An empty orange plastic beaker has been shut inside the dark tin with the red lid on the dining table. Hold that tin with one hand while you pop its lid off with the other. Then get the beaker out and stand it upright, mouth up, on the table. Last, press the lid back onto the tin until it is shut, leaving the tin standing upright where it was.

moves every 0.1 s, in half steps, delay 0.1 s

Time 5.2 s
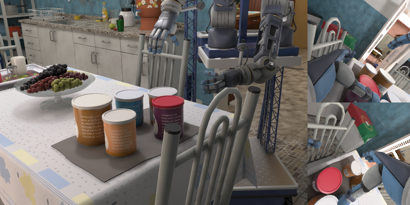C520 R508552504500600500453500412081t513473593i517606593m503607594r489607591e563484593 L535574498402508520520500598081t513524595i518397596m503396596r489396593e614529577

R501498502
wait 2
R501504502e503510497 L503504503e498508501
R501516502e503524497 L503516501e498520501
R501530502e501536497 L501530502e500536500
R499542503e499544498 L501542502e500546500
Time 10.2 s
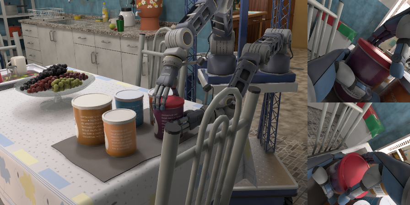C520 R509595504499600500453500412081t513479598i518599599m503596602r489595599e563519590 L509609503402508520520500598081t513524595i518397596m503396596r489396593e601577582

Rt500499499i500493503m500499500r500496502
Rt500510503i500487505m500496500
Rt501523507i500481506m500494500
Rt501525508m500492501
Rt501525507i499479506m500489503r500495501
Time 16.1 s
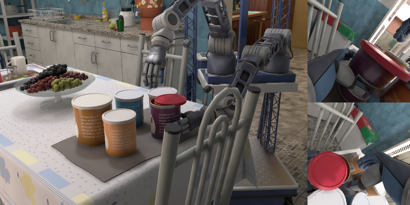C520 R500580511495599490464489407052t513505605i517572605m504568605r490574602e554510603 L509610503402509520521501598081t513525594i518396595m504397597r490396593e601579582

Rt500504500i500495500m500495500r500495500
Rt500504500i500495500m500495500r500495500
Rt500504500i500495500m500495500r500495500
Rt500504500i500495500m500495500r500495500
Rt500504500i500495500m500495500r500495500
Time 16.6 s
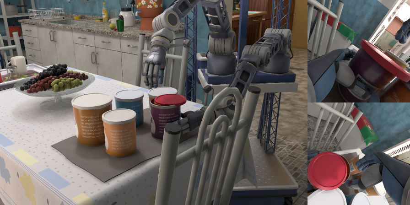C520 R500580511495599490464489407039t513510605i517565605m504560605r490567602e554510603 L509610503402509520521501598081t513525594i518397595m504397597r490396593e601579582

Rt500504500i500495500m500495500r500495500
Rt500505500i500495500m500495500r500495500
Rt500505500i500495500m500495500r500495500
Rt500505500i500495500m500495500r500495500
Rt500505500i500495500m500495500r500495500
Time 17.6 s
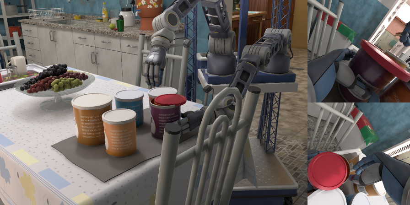C520 R500580510495599490464489407009t513525605i518550605m504545606r490552602e554510603 L509610503402508520521501598081t513525594i518397595m504397597r490396593e601579582

Rt500506500i500494500r500495500
Rt500502500i500497500m500502500r500499500
Rt500488500i500513500m500520500r500514500
Rt500478500i500529500m500531501r500522500
Rt500466499i499529501m501533500r500531501
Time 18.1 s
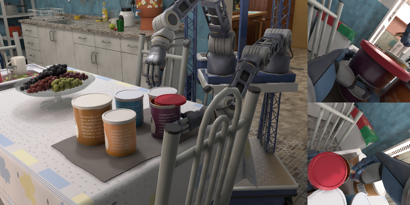C520 R500580510495599490464489407026t513520605i518557606m503559606r490560603e554510603 L509610503402508520521501598081t513525594i518397595m504397597r490396593e601579582

Rt500465496i500539494m501539495r500537495
Rt500467491i500538486m500539485r500537488
Rt499472485i500528486r500527487
Rt499482488
Rt500490492i500508494m500506495r500507495
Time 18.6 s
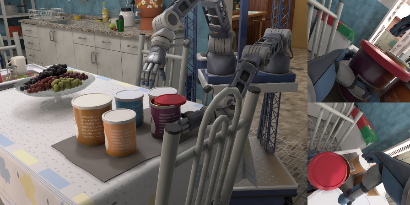C520 R500580510495599490464489407081t513476595i518605593m503608593r490606591e554510603 L509610503402509520521501598081t513525594i518397595m504397597r490396593e601579582

Ri500505496r500505496
Rt501499499i500499501m500498502r500499501
R506500500500506500500t500502501i500498501m500500501
R512504498500516500500t500501501m500500501r500499501
R520510496502524499500t500502501i500499501m500499500r500499501
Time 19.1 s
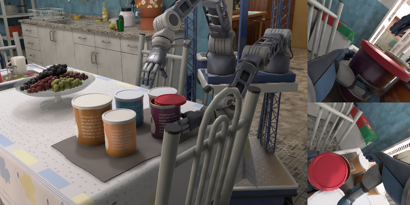C520 R501581510495599490459489410081t513471591i518607592m503609592r490608591e557510601 L509610503402509520520501598081t513525594i518397595m504397597r490396593e601579582

R521512493501530497500t500499500m500498501 L501496504
R523512493501534497500t500501501
R522512495502534499500t500505504i500497502m500498502
R523512493502532499500t500501500i500499500m500501500
R523512493502532499500t500499499m500500501 L501498502
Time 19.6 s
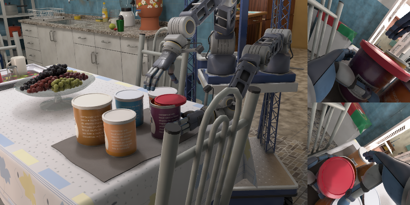C520 R506585508495600494434492425081t513474594i517605594m503607594r490607591e573515592 L509610503402508520520501598081t513525594i518397595m504397597r490396593e601578582

R521514493502530499500t500498498
R518516496502528499500t500499500i500501500
R512520498500518500500
R506526498
R501528502500502500500
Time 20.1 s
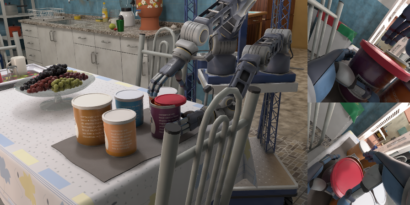C520 R510590507494600495421493440081t513472593i518606593m503607594r490607591e583522586 L509610503402508520520501598081t513525594i518397595m504397597r490396593e601578582

R501528502
R497518499
R490506495
R485498492
R485498492501500497500
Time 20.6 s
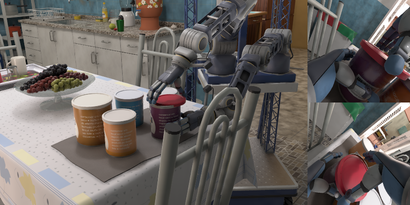C520 R508595505494600496420493440081t513472593i518606593m503607594r490607591e581525583 L509610503402508520520501598081t513525594i518397595m504397597r490396593e601578582

R486500494503500495500
R487502494504500494500
R492502494504500494500
R492502496504500494500
Rt499501500
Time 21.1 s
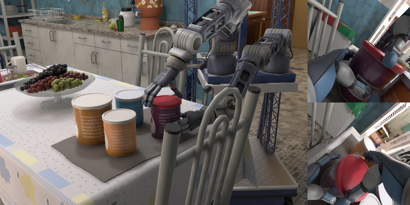C520 R505596503499600500420499440081t513472593i518606593m503607594r490607591e576528582 L509610503402509520520501598081t513525594i518397595m504397597r490396593e601578582

R498498501t500501500
hold
R501498502
Rt500501501i500497502m500496502r500497502
R504498505t500504503i500494504m500494504r500495504
R509498510499500498500m500494504r500495504
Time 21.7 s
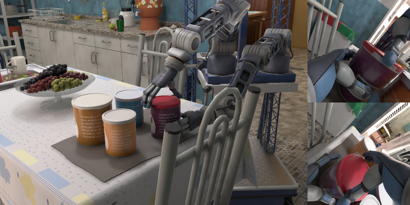C520 R505596503500600500420500440081t513474594i517604595m503604596r490605593e575528582 L509610503402508520520501598081t513525594i518397595m504397597r490396593e601578582

R509498508t500504503i500495504m500495504r500495504
R506498504i500496503m500495504r500494504
Rt500502501i500495503m500495503r500494504
Ri500499500m500494503r500494503
Rt500497498m500494503r500494503
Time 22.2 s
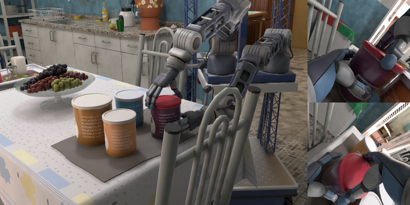C520 R506596504500600500420500440081t513478596i517598599m503596602r490596599e576527582 L509610503402508520520501598081t513525594i518397595m504397597r490396593e601578582

Rm500495503r500494503
Rt499500500i500501500m500501500r500498501
Rt500507504i500498501m500500499
Rt500512505i500495502m500498499
Rt501513506i500493503m500496501
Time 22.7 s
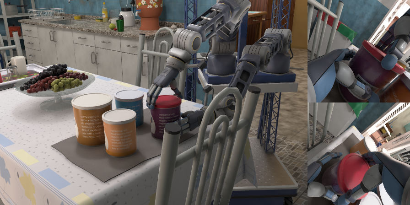C520 R506596504500600500420500440081t513480598i517597599m503594603r490593601e576527582 L509610503402508520520501598081t513525594i518397595m504397597r490396593e601578582

Rt500510504m500496501r500497501
Rt499509504i500492504m500494502r500496501
R501498502
Ri500492503
Rr500499501
R501494502
R501484502
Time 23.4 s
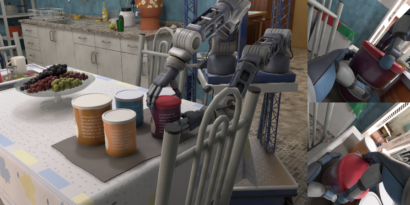C520 R506596504501600500420500440081t513481599i518596600m503592604r489592601e576527582 L509610503402508520520501598081t513525594i518397595m504397597r490396593e601578582

R501476502t499510503i500494503r500496501
R501474502
R501464502
R499452504
R491446511500496500500t498508502i500491503m500494501r501497501 L507486502
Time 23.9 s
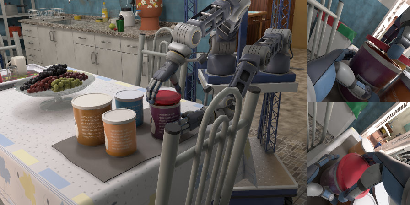C520 R506589504500600500420500440081t513483600i518597600m503593604r489591601e576524584 L509610503402508520520501598081t513525594i518397595m504397597r490396593e601578582

R479450519500488500500 L516472505
R464458531500482500500 L521458506496502495500
R451470543500476500500 L518454505491504486500
R441478553500472500500t497507502r501496501 L515454501486504477500
R434478557498468501500 L513458500481504475500
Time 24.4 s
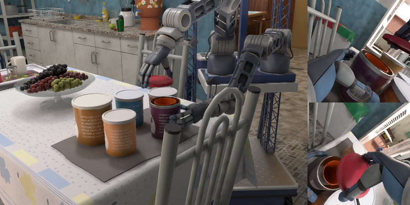C520 R497578512500600500430500428081t513483600i518597599m503592604r490592601e565515593 L513602504404516521522503597081t513525594i518397595m504397597r490396593e602563582

R431478558498466501500 L511460501479506473500
R429478559500466500500e426488545 L509462501480506471500
R429478561500466500500t496507502m501494501e429498540 L508460499480506471500
R431478560500466500500 L510460499478506471500
R432478558500466500500 L509460501479506473500
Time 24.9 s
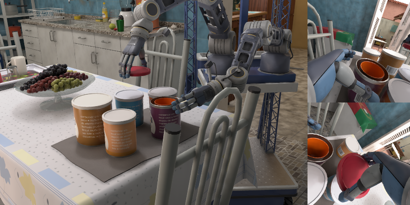C520 R478573527500600500455500410081t513482600i518596600m504592604r490591601e545512606 L516593503413544520530515594081t513525594i518397595m504397597r490396593e601552586

R436478554500468500500 L509462501481506473500
R444482549500472500500 L507468502484504476500
R455484542500478500500 L505476503488502483500
R466488530500484500500t498507502i499493503 L504484501493502490500
R477492520498488501500
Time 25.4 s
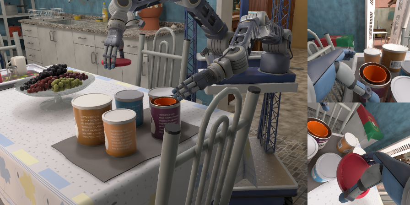C520 R462569540500600500480500402081t512482600i518596600m504592604r490591601e530517612 L518586503425564515537522590081t513525594i518397595m504397597r490396593e600546589

R489496512
R496496508500498500500
hold
Rt499507502i499492503m499494502
hold
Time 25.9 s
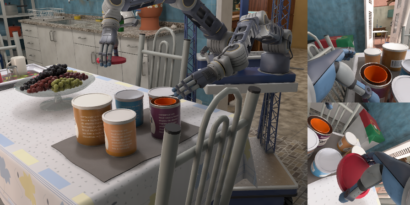C520 R460568542500600500484500401081t512482600i518597600m504592604r490591601e528518613 L518585502425565515538522590081t513525594i518397595m504397597r490396593e599547589

hold
hold
L503498503
R504496499
hold
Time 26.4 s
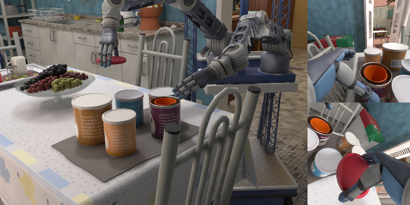C520 R460568542500600500484500401081t513482600i517597600m503592604r490591601e528518613 L518586503425565515538522590081t513525594i518397595m504397597r490396593e600546589

hold
R501498504 Lt500501500i500501501m500501501
L497496505494502494500t500495504i500512508m500512508r500511508
Rm501493501r501495502 L492494509489504485500t500490507
L489492512485504480500t500490506i500514507m500513506r500512507
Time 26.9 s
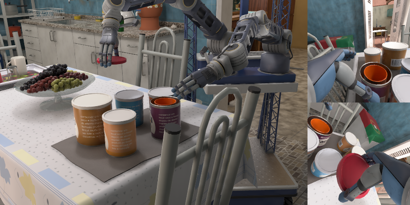C520 R460568542500600500484500401081t513482600i517597600m503592604r490591601e529518613 L517585503429569514540523589081t513521598i518404601m504405603r490403599e598546590

L490492514482504476500t500492504i500515504m500513502r500514503
Rm500494501r501494502 L486492515481504475500t500495503m500512501r500513502
L486492515481506475500t500486503i500509501m500513500r500512501
L488492514482506476500i500514500m499513500r500512500
L488492514482504476500t500486501i500513500m499512500r500511500
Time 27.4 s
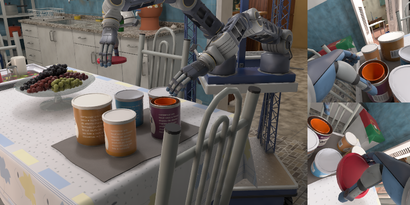C520 R460568542500600500484500401081t514482600i517596600m503592604r490591602e529518613 L514585506447585504550527582069t512505605i518423605m504424605r490422602e593545595

L488492514482504476500t500492500i500513500m500512500r500511500
L488494514482504476500t500492499i500512500m500512500r500512500
L488496514483506474500t500489500i500512500m500512500r500512500
Rt496507502i500492503r501493502 L487494517483506474500t500489500i500505500m500505500r500511500
L488496514482504476500t500489500i500505500m500505500r500505500
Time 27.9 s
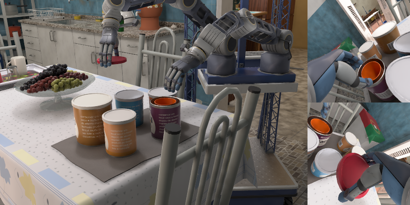C520 R460568542500600500484500401081t514482600i517596600m503592604r490591602e529518613 L511584509468594491560527575035t512489605i518442605m503441605r490440602e587547600

L488498514483504478500t500489500r500503500
L492508513486504482500t500499500i500501500m500501500
L495516510489502487500t501495499i500504499m500503499
L497520505496502493500t500498500i500501500m500501500
L501520502t501492499i500503500m500502500
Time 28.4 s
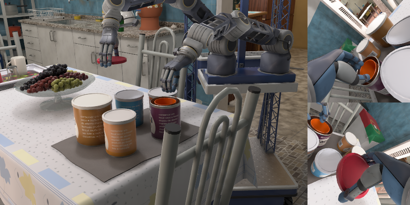C520 R460568542500600500484500401081t513482600i518596600m503592604r490590602e529518613 L509587511482597481566526570023t513480604i518446605m503445605r490443602e583549603

L503512501500500500500t500497500i500499500m500500501
Lt500496499i500501500m500501500
Lt499500500i500498500m500499500
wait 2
L503496501494506496500
L502494499488514489500
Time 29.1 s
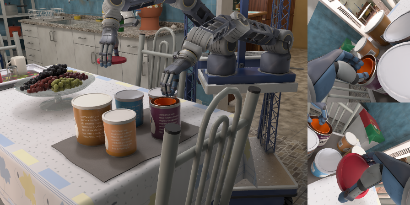C520 R460568542500600500484500401081t513482600i518596600m503592604r490590602e529518613 L509589511482597481567526570020t512477604i518444605m503444605r490443602e582550604

L501494497484518484500
L504496499482522483500
L506496498479522481500
L503494497479522481500
L503496497479524480500
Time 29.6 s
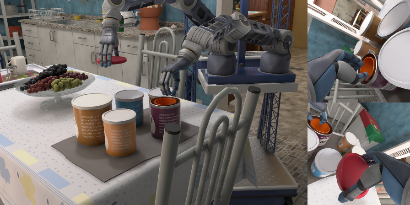C520 R460568542500600500484500401081t513482600i518596600m503592604r490590602e529518613 L510588510493594467582524552020t512477604i518444605m503444605r490443602e583551602

L506498498479524480500
L504498499481524481500
L502500499481522481500
L506502498479522481500
L504502499479524481500
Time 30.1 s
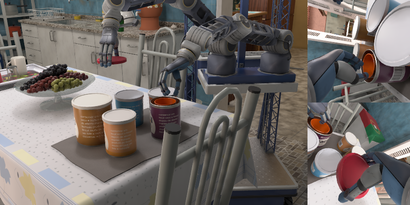C520 R460568542500600500484500401081t513482600i518596600m503592604r490590602e529518613 L510588508501587451595515528020t512477604i518444605m503444605r490443602e584551602

L504502499481524481500
L506504498481522481500
L506502498485516486500
L504500499489512491500
hold
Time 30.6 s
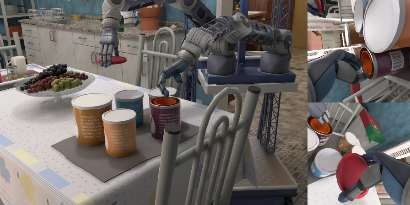C520 R460568542500600500484500401081t513482600i518596600m503592604r490590602e529518613 L511589507503578437600503508020t512477604i518444605m503444605r490443602e584551601

L503498501497502499500
Ri500492503r501495501
L501496504
hold
hold
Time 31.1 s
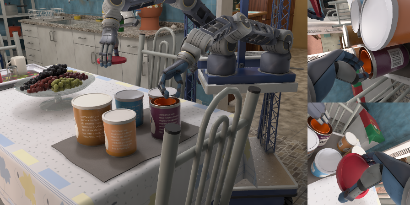C520 R460568542500600500484500401081t513482600i518596600m503592604r490591602e529518613 L511589506503576435600502506020t512477604i518444605m503444605r490443602e584550602

L503502501
L503506501
L503508501
L501508504
L501508504
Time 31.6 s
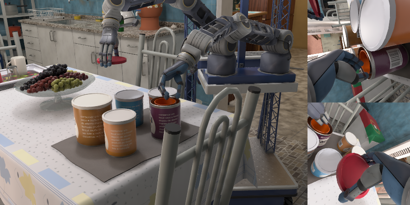C520 R460568542500600500484500401081t513482600i518596600m503592604r490591602e529518613 L511591506503576436600502506020t512477604i518444605m503444605r490443602e583550602

L501506502
L501506502
L501508502502500499500
L499508503
L499508503
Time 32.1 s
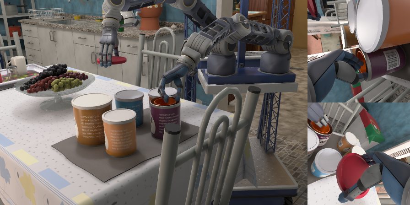C520 R460568542500600500484500401081t513482600i518596600m503592604r490591602e529518613 L511594506503577436600501506020t511477604i518444605m503444605r490443602e583552601

L498506501t502500501
L496506501t502501501
L496506501
L496506501
hold
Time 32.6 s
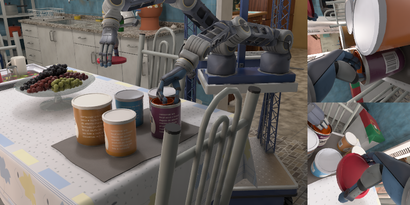C520 R460568542500600500484500401081t513482600i518596600m503592604r490591602e529518613 L510596507503577436600501506020t511477605i518444605m503444605r490443602e583555600

Lt503500500
Lt504500500
Lt504499500
Lt503498500i500504500m500505500r500505500
L505502503498500501500
Lt502498500i500504500m500505500r500506500
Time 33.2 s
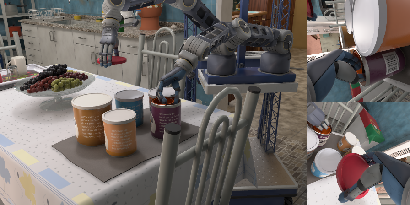C520 R460568542500600500484500401081t513482600i518596600m503592604r490591602e529518613 L510596506503577436600501506019t511477605i518446605m503446605r490446602e583555601

L505502503i500504500m500505500r500506500
L507504502i500504500m500505500r500506500
Li500504500m500505500r500506500
L504502501i500505500m500505500r500506500
L504502501i500505500m500505500
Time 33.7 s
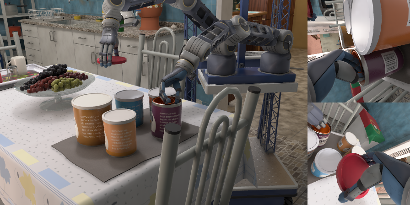C520 R460568542500600500484500401081t513482600i518596600m503592604r490591602e529518613 L511596506503576435600501506011t511476605i518452605m503454605r490455603e583553602

Li500505500
Lt502495499i500501499m500500499r500504499
Lt502491498i500502499m500500499
Lt503489497i500502498m500501499
L503500503
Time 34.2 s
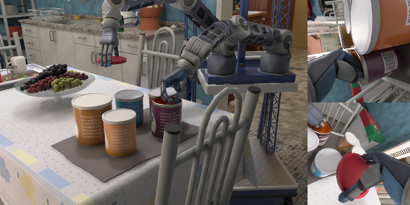C520 R460568542500600500484500401081t513482600i518596600m503592604r490591602e529518613 L511597506503576435600501506004t510473604i518457605m503457605r489458603e583553602

hold
hold
hold
L501498502
hold
L501496502
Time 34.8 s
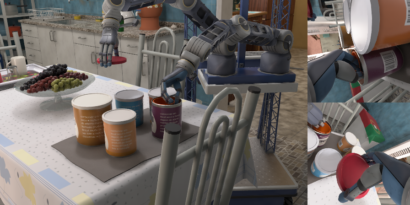C520 R460568542500600500484500401081t513482600i518596600m503592604r490591602e529518613 L511597506504576435600501506001t511472604i518459603m503459604r489458603e583553602

hold
hold
hold
Lt502489496i499502499m500501499
Lt502487496r500503499
Li500502499
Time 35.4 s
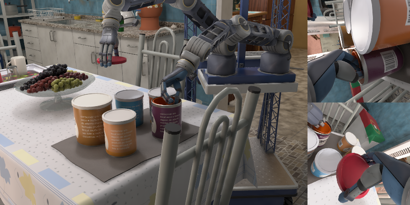C520 R460568542500600500484500401081t513482600i518596600m503592604r490591602e529518613 L511596506503576436600501506000t511471604i517459603m503459604r489459603e583553602

hold
Lt503490496i500503499m501503498
Lm501503499
hold
hold
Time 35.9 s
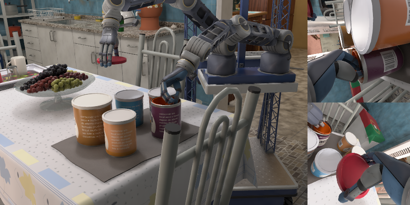C520 R460568542500600500484500401081t513482600i518596600m503592604r490591602e529518613 L511596506503576436600501506000t512470603i517459603m504458604r489462602e583553602

L505488503
L507478502
L507470502t502492498i500502500
L507470502t501495499i500502499m500502499
L508470504501502502500i500503499
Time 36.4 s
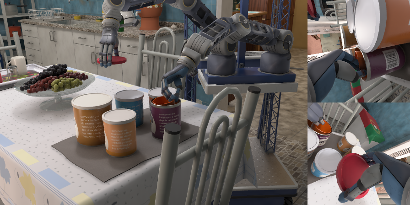C520 R460568542500600500484500401081t513482600i518596600m503592604r490591602e529518613 L512592506503576436600501506000t513469603i517458604m504457604r489462602e583550602

L506466504t500493498i500504498m500504498
L508452506499502503500i500504499m500504499
L509438508499502503500
L509430508499502504500e517464501
L509430508499502504500e516466499
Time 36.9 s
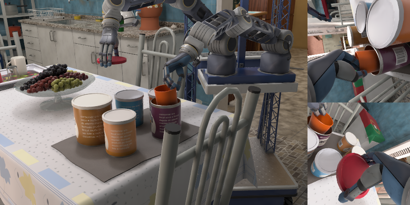C520 R460568542500600500484500401081t513482600i518596600m503592604r490591602e529518613 L513580508501576435600503505000t512470604i518459604m504458605r489462602e586542604

L511428507499504504500
Rt498507502i499491503r501496501 L511430507
L510442505501502502500
L506458506
L504476505501500502500
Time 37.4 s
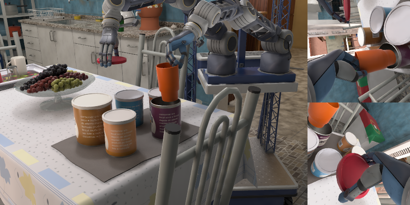C520 R460568542500600500484500401081t513482599i517596600m503592604r490591602e529518613 L515564509497576436600506502000t512470604i518459604m504458605r489462602e589537603

L503490503
hold
hold
L517496513499506503500
L535496529499510503500
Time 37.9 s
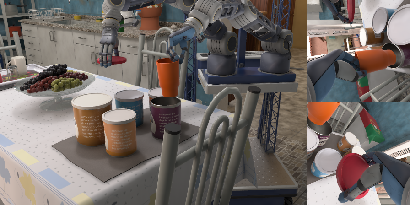C520 R460568541500600500484500401081t513482599i517596600m503592604r490591602e529518613 L517562510495576436600507501000t512470604i518459604m504458605r489462602e590533605

L553496548499514503500t501492498i499504498m500504498
L565498557499518504500
L571498563499520504500
L571500563499520503500t501490497i500505498r500501500
L571504563501520502500t501489496m500505497
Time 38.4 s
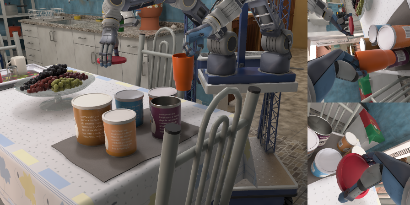C520 R460568542500600500484500401081t513482599i517596600m503592604r490591602e528518613 L532562524482575436598511485000t512470604i517459604m504458605r489462602e606508616

L568514560501520502500t501488496i500506497
L558532551499516503500r501501500
L546552540499514503500
L529568526501510502500t501492498i499504499m501504498
L514574512
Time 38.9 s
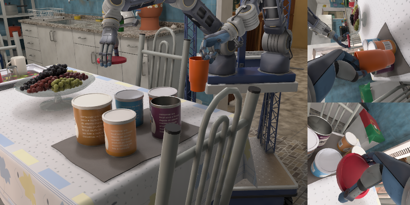C520 R460568542500600500484500401081t513482599i517596600m503592604r490591602e529518613 L546573536471574440595513471000t512470604i518459604m503459605r490463602e617501618

L506578504
L503578501
L503568501
L501554502
L501536502
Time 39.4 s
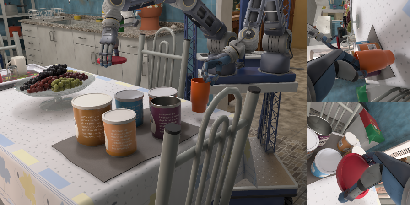C520 R460568542500600500484500401081t513482599i517596600m503592604r490591602e529518613 L546592537471575440595513471000t512471604i517459604m504459605r490463602e614508611

L501520502
L501512502
L501512502
L503514501
L503512501
